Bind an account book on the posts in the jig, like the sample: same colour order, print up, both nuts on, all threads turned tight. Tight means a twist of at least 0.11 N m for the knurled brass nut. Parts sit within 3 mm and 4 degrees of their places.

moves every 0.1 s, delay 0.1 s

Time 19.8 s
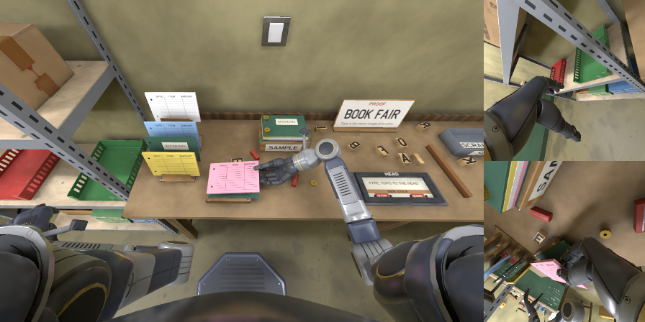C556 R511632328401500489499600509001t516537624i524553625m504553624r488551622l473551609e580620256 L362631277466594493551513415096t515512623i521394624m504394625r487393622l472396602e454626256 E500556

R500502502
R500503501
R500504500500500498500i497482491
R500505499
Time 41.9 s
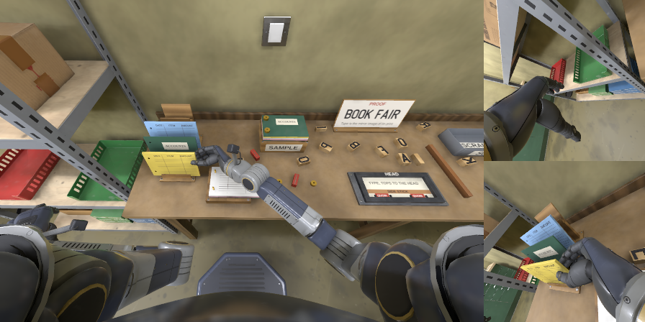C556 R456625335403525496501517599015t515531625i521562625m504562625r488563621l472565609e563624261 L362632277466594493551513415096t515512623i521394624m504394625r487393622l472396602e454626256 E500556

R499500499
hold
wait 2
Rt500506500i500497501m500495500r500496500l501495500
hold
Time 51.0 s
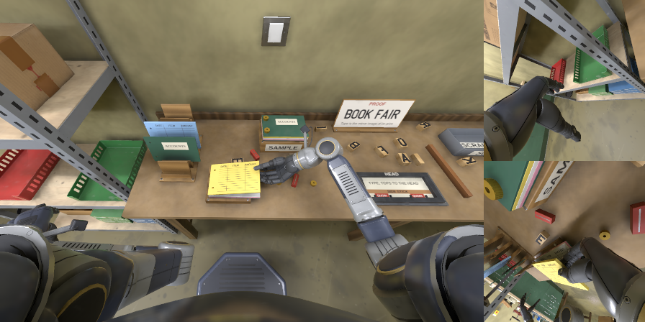C556 R511631329401505489504599515001t513539625i520556626m504555626r487552621l472551609e587616257 L362632277466594493551513415096t515512623i521394624m504394625r487393622l472396602e454626256 E500556

R500501500500500498500
R500501499500500498500
R499502499500500498500
R499502500500500498500
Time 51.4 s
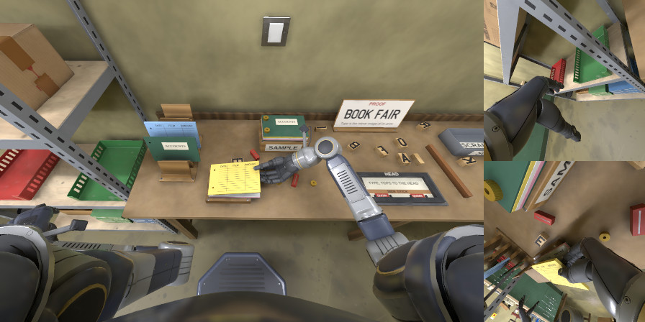C556 R511632329401507489506599515001t513539625i521556626m504555626r487552621l472551609e588616258 L362632277466594493551513415096t515512623i521394624m504394625r487393622l472396602e454626256 E500556

R499501500500500498500
R499501499500500498500
R499501499500500498500
hold
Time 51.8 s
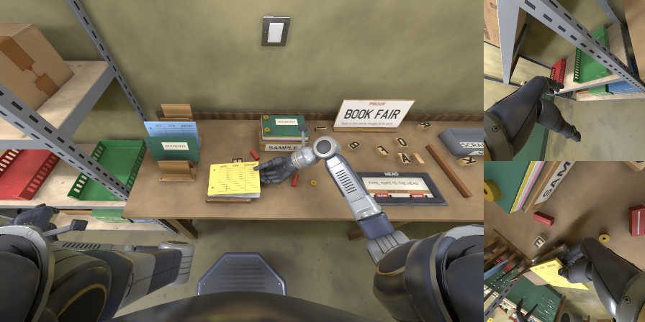C556 R511633330401510489509598515001t513539625i521556626m504555626r487552621l472551609e588615259 L362631277466594493551513415096t515512623i521394624m504394625r487393622l472396602e454626256 E500556

R500499499500500499500
hold
Rt504535483i499481491m500492496
hold
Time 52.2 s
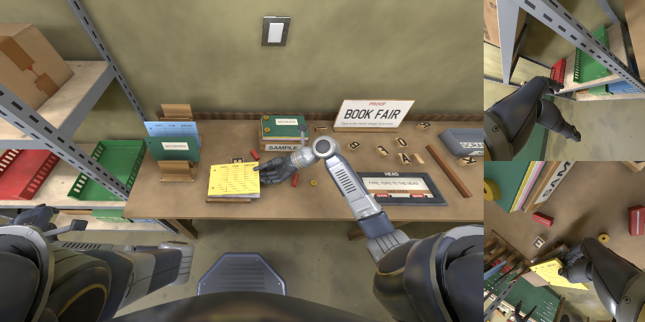C556 R511633330401512489510598515001t513539625i521556626m504555626r487552621l472551609e588615259 L362632277466594493551513415096t515512623i521394624m504394625r487393622l472396602e454626256 E500556

hold
R500499500497499496500t502518493i500490496m501496498r501497498
R500498500494497491500t500499500i501500500m501500500r500500501
R500497500492495489500t500498500i501501500m500501500r500502500l500502500e511480531
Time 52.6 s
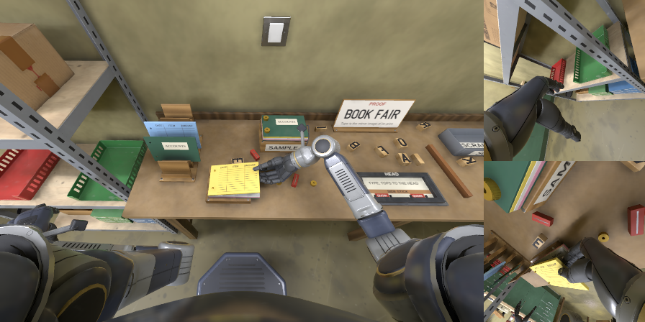C556 R511633330402514488513598513001t513539625i520556626m504555626r487552621l472551609e589614261 L362632277466594493551513415096t515512623i521394624m504394625r487393622l472396602e454626256 E500556

R500496500492495489500t500497500i500503500m500503500r500502500l500503500
R500496500492495489500t500497500i500504500m500504500r500504500l500505500
R499496500492495490500t500493499i500507500m500507499r500508500l500512500
R499497500495497493500t501494499i500504500m500505499r500508500l500510500
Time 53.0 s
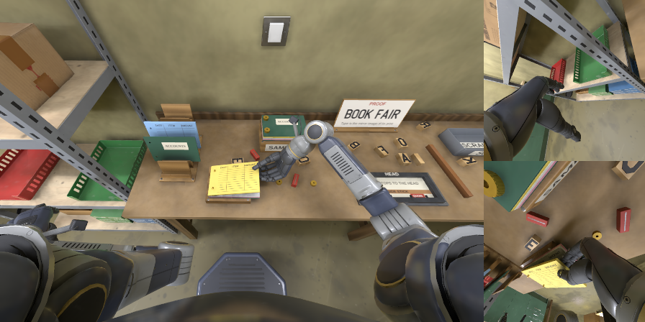C556 R511632330407529479529596503008t513536625i520559626m504558626r487557622l472554609e592606274 L362631277466594493551513415096t515512623i521394624m504394625r487393622l472396602e454626256 E500556

Rt501497499r501506499
R503500499t501500500i501499500m500500499r501502498l500503500
R505501499t501501500m500499500r501499499
R506502499r500498500
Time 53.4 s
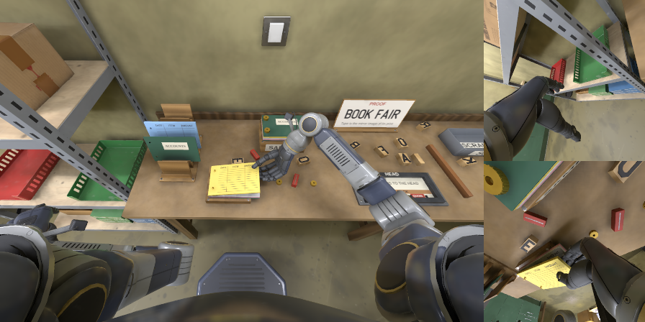C556 R511632330409533475535594500018t514531624i520563626m504563625r487565622l472564609e592603278 L362631277466594493551513415096t515512623i521394624m504394625r487393622l472396602e454626256 E500556

R507503499m500498500
R507504499
R506504499r500499500
R506504499
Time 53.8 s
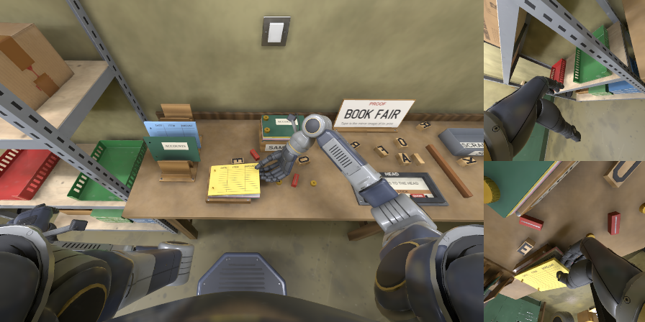C556 R514634330409533475534594500016t515531624i521562626m504562626r487563622l472565609e592603277 L362631277466594493551513415096t515512623i521394624m504394625r487393622l472396602e454626256 E500556

R505504499
R505504499i499499499m500501500
R505503499
R506501498
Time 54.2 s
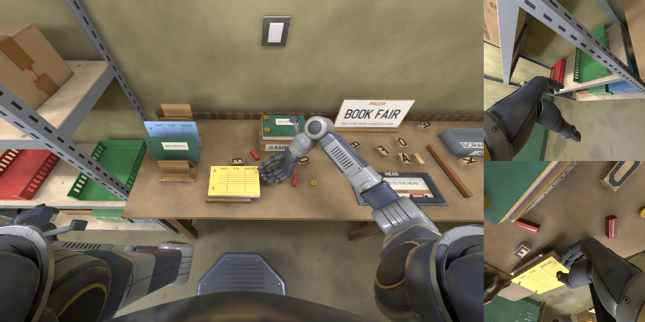C556 R516636330409533475534594500016t515531624i521562626m504562625r487563621l472565609e593604275 L362631277466594493551513415096t515512623i521394624m504394625r487393622l472396602e454626256 E500556

R507500499
R508497499
R509493499
R509482499e508491502
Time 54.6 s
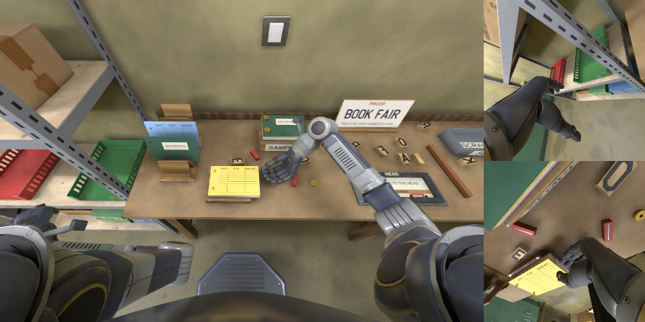C556 R519636330409533475534594500016t515531624i520562625m504562625r487563621l472565609e594604274 L362631277466594493551513415096t515512623i521394624m504394625r487393622l472396602e454626256 E500556

R507472500501499501500
R499472502507499501500
R491477504512498502500
R486483506516497503500
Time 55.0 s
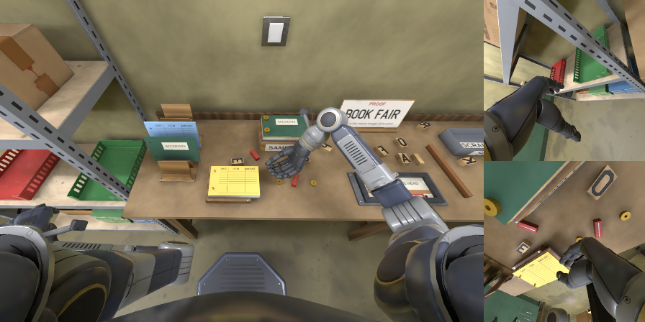C556 R521626330409534476534594504016t515531624i520562625m504562625r487563621l472565609e597601275 L362631277466594493551513415096t515512623i521394624m504394625r487393622l472396602e454626256 E500556

R483487507517497504500
R481490507517497504500
R481490507518497504500e497504497
R482490507518497504500
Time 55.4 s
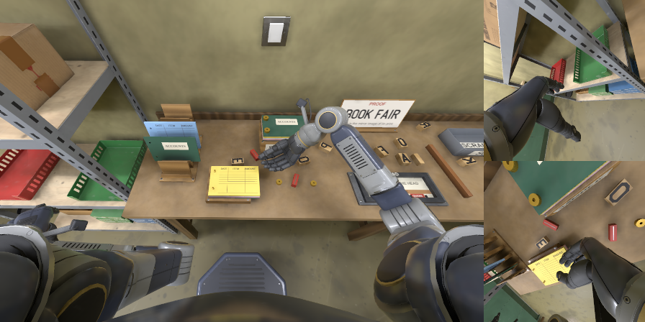C556 R514620334408535480528592529016t515531624i520562625m504562625r487563621l472565609e595603274 L362631277466594493551513415096t515512623i521394624m504394625r487393622l472396602e454626256 E500556

R483490507518497503500
R482491507517497503500
R482492507517498504500
R482493507518498504500
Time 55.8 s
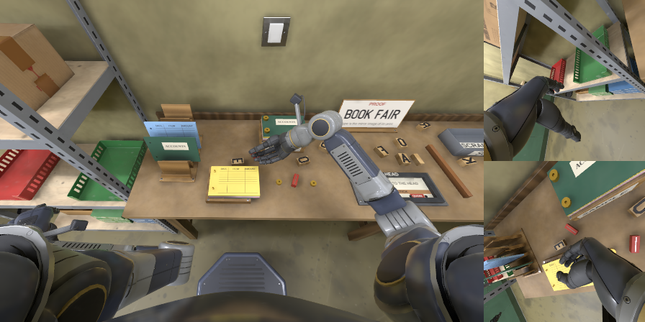C556 R506616337408535484521582554016t515531624i520562625m504562625r487563621l472565609e593605273 L362632277466594493551513415096t515512623i521394624m504394625r487393622l472396602e454626256 E500556

R481494506518497504500
R479496506517497503500e492508497
R478497506517497503500e492508497
R478499507518497504500e490510496
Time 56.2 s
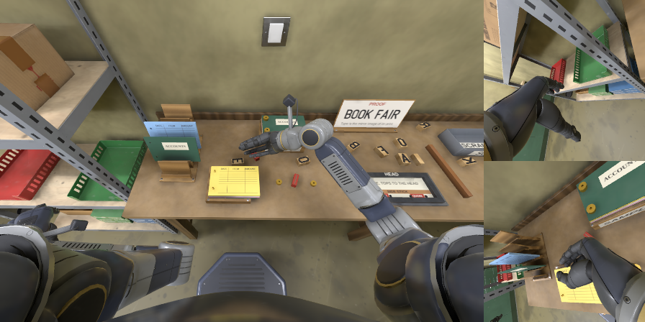C556 R497614341406533489514565574016t515531624i520562625m504562625r487563621l472565609e590609271 L362632277466594493551513415096t515512623i521394624m504394625r487393622l472396602e454626256 E500556

R478501507518498504500e489510495
R478501507517498503500e488509496
R478501506517497503500e487508497
R477501507517497504500e488507498
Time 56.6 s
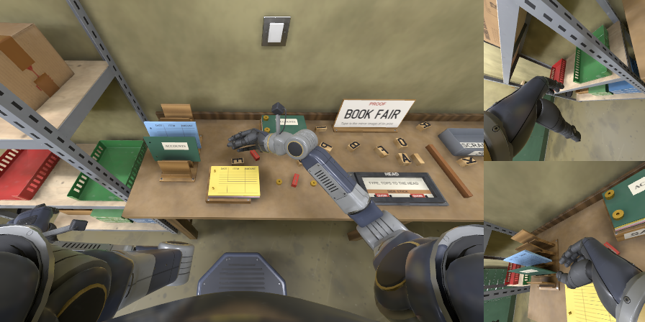C556 R487613345405530493508544590016t515531624i520562625m504562625r487563621l472565609e585613270 L362631277466594493551513415096t515512623i521394624m504394625r487393622l472396602e454626256 E500556

R475502507517498504500e488506502
R470505505513499503500
R464507502509499502500
R463508500
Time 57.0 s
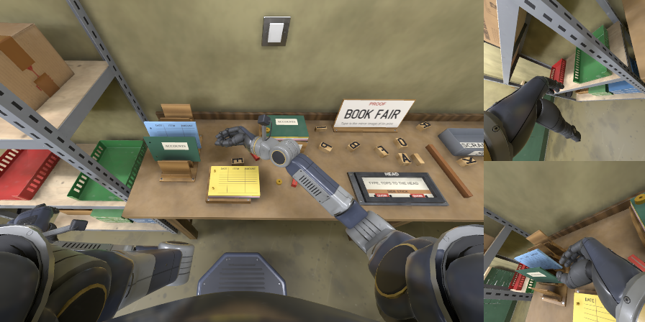C556 R478614348404527496503523597016t515531624i520562625m504562625r487563621l472565609e579616271 L362632277466594493551513415096t515512623i521394624m504394625r487393622l472396602e454626256 E500556

R466509498
R473507498
R480505498
R486503498
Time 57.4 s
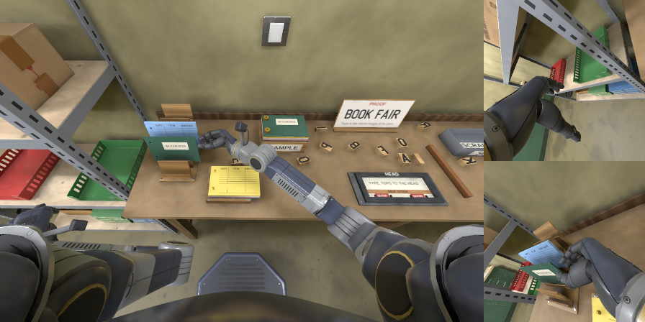C556 R461618348404526496501518598016t515531624i520562625m504562625r487563621l472565609e569617274 L362632277466594493551513415096t515512623i521394624m504394625r487393622l472396602e454626256 E500556

R491502499
R495501499
R497500499
hold
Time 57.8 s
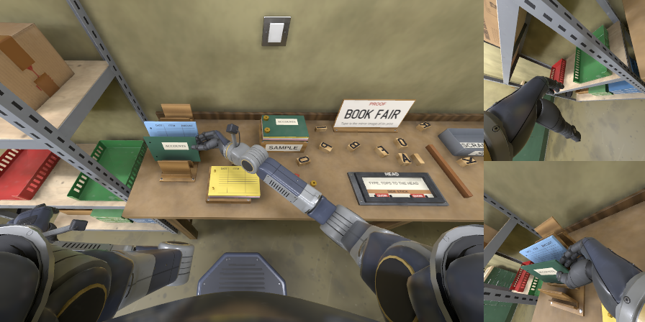C556 R456620348403526497501518598016t515531624i520562625m504562625r487563621l472565609e565618275 L362632277466594493551513415096t515512623i521394624m504394625r487393622l472396602e454626256 E500556

hold
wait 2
Rt500504500i501497500m500496500r500496500l500495500
R500500499m500495500r500495500
Rt500504500i500496500m500495500r500495500l500494500
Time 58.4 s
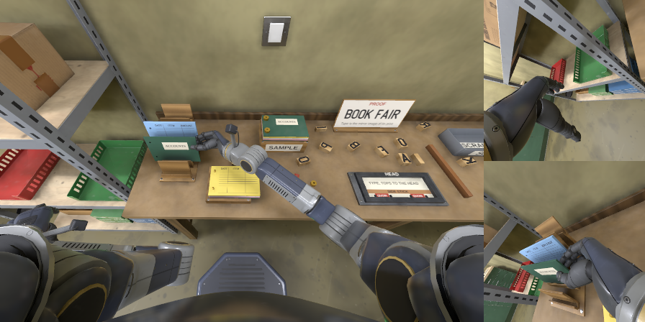C556 R455620348403526497502518598014t515532624i521561625m504562625r487562621l472564609e565618275 L362632277466594493551513415096t515512623i521394624m504394625r487393622l472396602e454626256 E500556

Rt500504500i500496500m500495500r500495500l500494500
R501499499t500504500i500496500m500495500r500495500l500494500
Rt500504500i500496500m500495500r500495500l501495500
Ri500496500m500495500r500496500
